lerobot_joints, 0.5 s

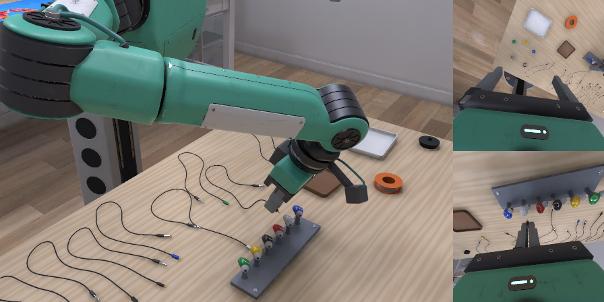R joints 104 67 -119 103 -68 89 -129, 468 -400 61, -39 15 -91, -34 -94 0, 4. L joints 116 17 -87 95 -64 97 -99, 500 -11 337, 0 0 -100, 0 -100 0, 110. Torso joints 560. Camera 572 -994 525, -26 81 -52, 95 31 0
{"right_j1.pos": 104.4, "right_j2.pos": 66.9, "right_j3.pos": -118.6, "right_j4.pos": 102.6, "right_j5.pos": -67.9, "right_j6.pos": 89.0, "right_j7.pos": -129.0, "right_grip.pos": 4, "left_j1.pos": 115.8, "left_j2.pos": 17.1, "left_j3.pos": -87.3, "left_j4.pos": 95.4, "left_j5.pos": -64.4, "left_j6.pos": 97.5, "left_j7.pos": -99.3, "left_grip.pos": 100, "t1.pos": 560.2}

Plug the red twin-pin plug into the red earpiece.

{"right_j1.pos": 104.3, "right_j2.pos": 69.8, "right_j3.pos": -118.4, "right_j4.pos": 101.8, "right_j5.pos": -69.2, "right_j6.pos": 90.6, "right_j7.pos": -132.0, "right_grip.pos": 0, "left_j1.pos": 115.7, "left_j2.pos": 17.1, "left_j3.pos": -87.3, "left_j4.pos": 95.4, "left_j5.pos": -64.4, "left_j6.pos": 97.5, "left_j7.pos": -99.4, "left_grip.pos": 100, "t1.pos": 560.2}
